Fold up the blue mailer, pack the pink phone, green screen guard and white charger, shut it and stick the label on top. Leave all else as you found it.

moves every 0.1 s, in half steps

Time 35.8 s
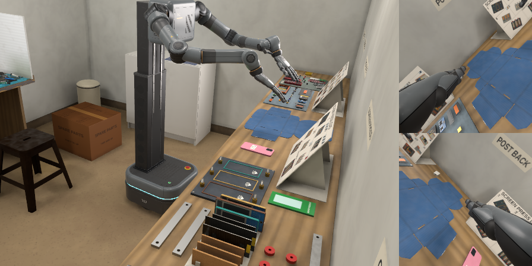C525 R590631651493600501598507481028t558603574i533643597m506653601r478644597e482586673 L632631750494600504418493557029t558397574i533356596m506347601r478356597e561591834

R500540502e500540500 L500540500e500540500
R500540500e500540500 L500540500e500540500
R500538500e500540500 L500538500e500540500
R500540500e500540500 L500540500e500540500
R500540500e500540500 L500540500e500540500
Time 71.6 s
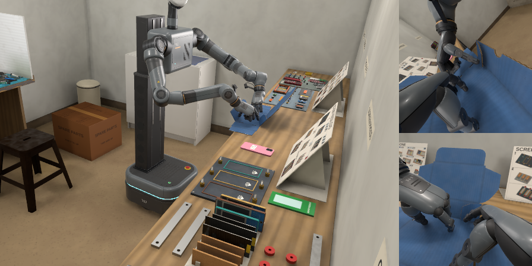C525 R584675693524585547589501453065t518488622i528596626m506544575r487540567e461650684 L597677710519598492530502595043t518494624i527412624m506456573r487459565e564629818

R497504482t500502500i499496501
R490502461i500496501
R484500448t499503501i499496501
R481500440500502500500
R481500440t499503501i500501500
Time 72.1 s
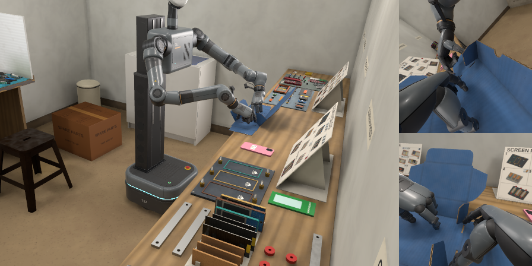C525 R579674682525585547588500453059t518491623i527590627m506544575r487540567e457648680 L597677710519598492530502595043t518494624i527412624m506456573r487459565e564629818

R481498440500500500500i501507499
R482498444t499501500i501509498
R491502463500500500500
hold
hold
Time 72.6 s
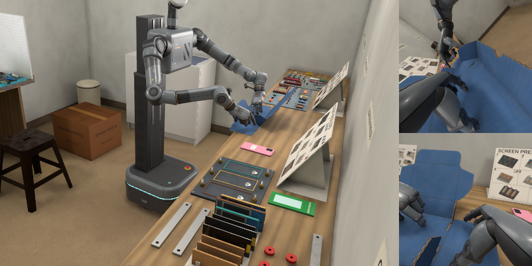C525 R575673672525585547588500453062t517493623i528599625m506544575r487540567e454646677 L597677710519598492530502595043t518494624i527412624m506456573r487459565e564629818

hold
R506504499500500500500
R502504498498498500500t500504500i500498500
R491502491492488497500t500504501
R480502485487476494500t500513502i499489502m500500498r500501498
R475502481485470492500t500501500i500498500m500500499r500500499
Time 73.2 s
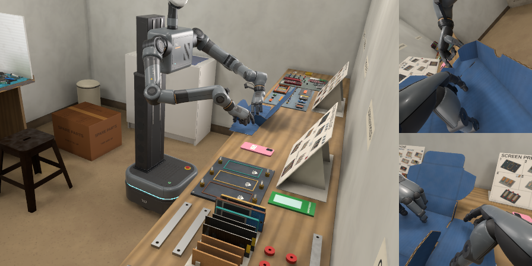C525 R572673671524587544592494461055t517498624i528596626m506544575r487540567e451644675 L597677710519598492530502595043t518494624i527412624m506456573r487459565e564629818

R475502481483468492500t500507501i499493501m500500499r500500499
R475500481483468492500t500495499i500505499m500500501r500500501
R475498481483468492500t500501500i500500499
R477498481483468492500t500508500i499493500m500500498r500500498
R479500483483470494500t500498500i500502500m500501500r500500501
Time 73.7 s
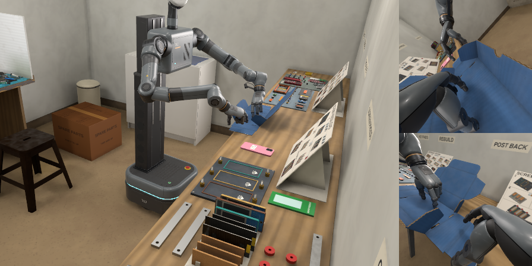C525 R564672667520592535598482492049t517502625i528592626m506544575r487540566e445639670 L597677710519598492530502595043t518494624i527412624m506456573r487459565e564629818

R479500483483470494500t500495499i500504499m500500501r500500501
R479498483483468492500r500500501
R480498485483468492500m500500501
R480502487483470492500
R478506489484476488500
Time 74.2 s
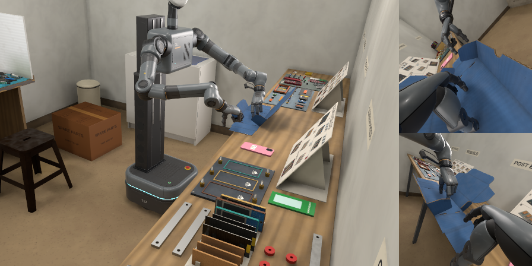C525 R557671663518595525594476523056t517497624i528595625m506544575r487540567e442635667 L597677710519598492530502595043t518494624i527412624m506456573r487459565e564629818

R474512490488484484500
R471520492490494475500
R467528495495502468500
R465532497497506466500
R465534497497506464500
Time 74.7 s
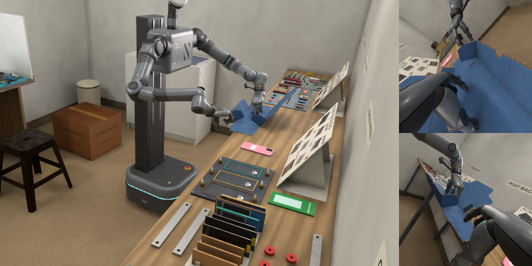C525 R549675661541590518584456530056t517497624i528595625m506544575r487540567e427640674 L597677710519598492530502595043t518494624i527412624m506456573r487459565e564629818

R467536497497506464500
R471538496497506466500i500498500
R477542497495508466500t500501500i500499500
R482546501497512466500
R490554503499516468500
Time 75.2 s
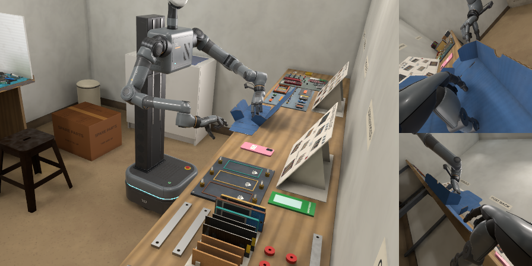C525 R541684660569571510567431526055t517498624i528594625m506544575r487540567e419653692 L597677710519598492530502595043t518494624i527412624m506456573r487459565e564629818

R501558504500518470500
R512556502500516474500
R522546499501514478500
R535528493500508488500
R542510486i500498500e534502485
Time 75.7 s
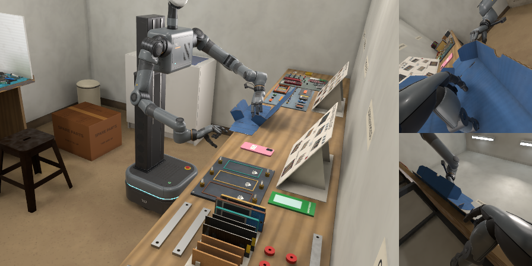C525 R544695661584554500553417517055t517498624i528594625m506544575r487540567e429663708 L597677710519598492530502595043t518494624i527412624m506456573r487459565e564629818

R542490484t500501500i500499500e522496471
R535476487501496504500t500502500i500496500
R525462492501492504500t500504500
R518452497503488504500i500495500m500500499
R514448502503486506500t500510501i499489501m500500497r500500498
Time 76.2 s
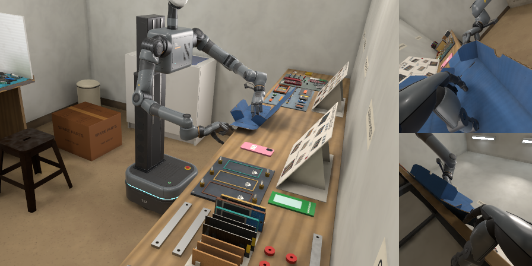C525 R552687659583555505553418520049t517501624i527589625m506544575r487540567e432660700 L597677710519598492530502595043t518494624i527412624m506456573r487459565e564629818

R515448504503484506500t501516500i499483499r500500497
R519450507503480508500t501526498i498476497m500500497r500500497
R522450511501478508500t501527496i498477495m500500497r500500497
R527452516501476510500t499492500i501514501m500500503r500500503
R531456520502474512500t499483501i502526503
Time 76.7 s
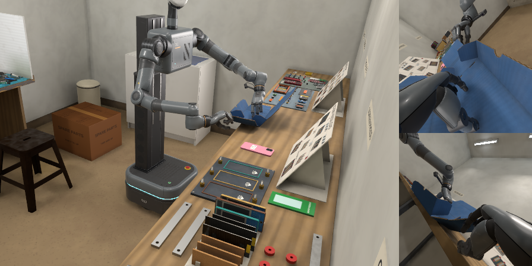C525 R555672663577560521554421529009t518528622i525562622m506544571r487540563e433655689 L597677710519598492530502595043t518494624i527412624m506456573r487459565e564629818

R531458520502472512500i503532502e531468449
R529462520501474510500i502519499m500500501e532470455
R520478511501484508500i501511498
R510496503i500505499
Ri500501499
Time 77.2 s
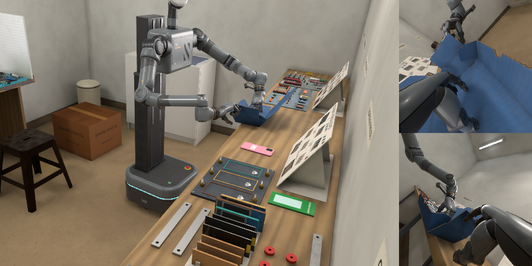C525 R560664667567566534554425538045t517508624i528595624m506544575r487540567e439649680 L597677710519598492530502595043t518494624i527412624m506456573r487459565e564629818

Ri500498500
Ri499496500
Ri499495501
Ri499494501
Ri499495501
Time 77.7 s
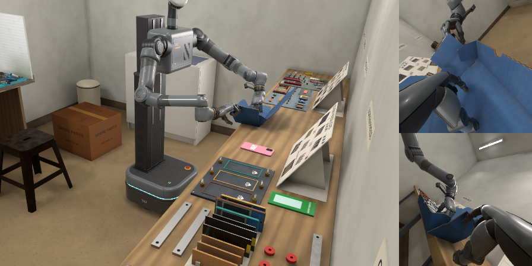C525 R560664667567565534554425538042t516508624i527589625m506544575r487540567e439649680 L597677710519598492530502595043t518494624i527412624m506456573r487459565e564629818

R513498506500494502500t500502500i499494500
R527490522499480506500i499495500
R539484531499472510500
R543482534500470512500t500502500i500499500
R545484534497470510500t500502500i500499500
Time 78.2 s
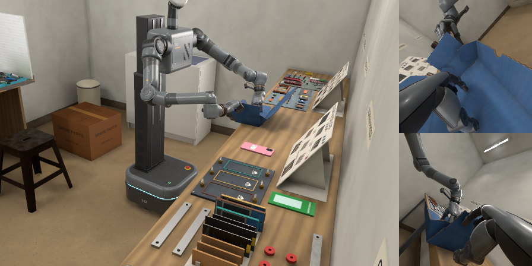C525 R565661673559568543551427546036t517510624i527581625m506544575r487540567e450645676 L597677710519598492530502595044t518494624i527412624m506456573r487459565e564629818

R546492536497470510500t500502500
R541498535497472508500t500501500i500502500
R536502529497478507500t500499500i500503500
R515504506498494502500t500499500i500504500
R485508478501516496500i500504500
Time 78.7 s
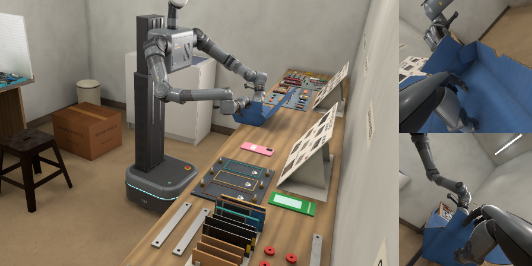C525 R573659682542573553543432559035t517511624i527581625m506544575r487540567e465640674 L598677710519598492530502595043t518494624i527412624m506456573r487459565e564629818

R462512457503530493500t500495500i501508500
R457514452505534491500i501508500e410526507
R461522455505534489500i501507500
R466532458502534488500
R466538460500534488500
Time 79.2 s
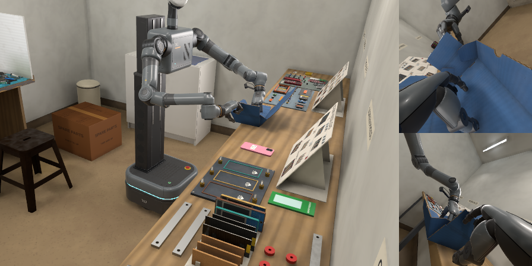C525 R563663670563567539552426542044t517506624i527590625m506544575r487540567e444647678 L598677710519598492530502595044t517494624i527412624m506456573r487459565e564629818

R466540460501534490500i500499500
R475534467501526492500i500497500
R492520483501512496500
Ri500497500
R506504499
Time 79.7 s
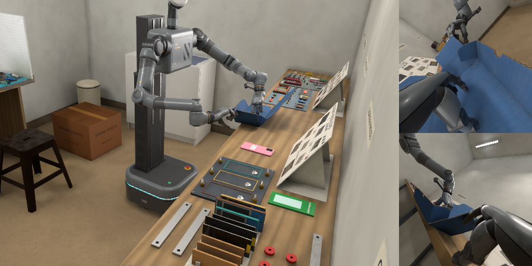C525 R557669663574562527554422532043t516506624i527587625m506544575r487540567e435652684 L598677710519598492530502595044t517494624i527412624m506456573r487459565e564629818

Ri500499500
R503494492495498507500t500498500i500502500 L507522505t499502500i500499501
R501478482488492518500 L505512507t499504500i500497501m500500501r500501501
R498464474483486525500 L501496510502498498500t499505500i500496501
R496458472482484527500 L496476515501498494500t500505500i500496500m500500501
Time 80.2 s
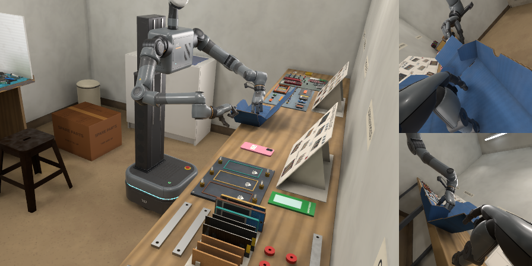C525 R556664659563574526561433543045t516504624i527588625m506544575r487540567e435646677 L598676712520598493529501596049t516498624i528408625m506456574r487460566e564629819

R494456475480484527500 L491452521497498490500
R493456479479484525500 L486436532492498489500
R500458488479486525500e526442454 L488440540493492493500t500506500i500494500
R514460502479484523500e535444461 L498454545496484503500t500511499i501490500
R534466523477482521500 L507472548498478512500
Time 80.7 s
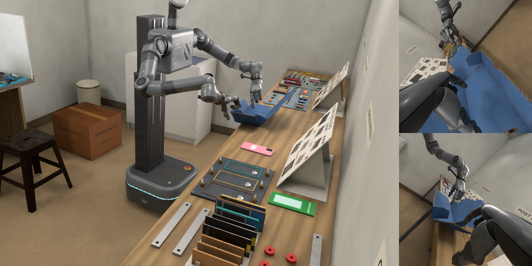C525 R557653657540590517565459563046t516504624i527588625m506544575r487540567e441631664 L596662721525596490521505598064t517508623i529399625m506456575r487460566e564627832

R551472547476482518500 L511482551499474518500i500495499
R562474564474482516500 L514486555499472520500
R563474572474482514500 L514488557501470520500
R563474572474480514500 L514490557501470520500
R563474572476480514500 L514490555499470522500
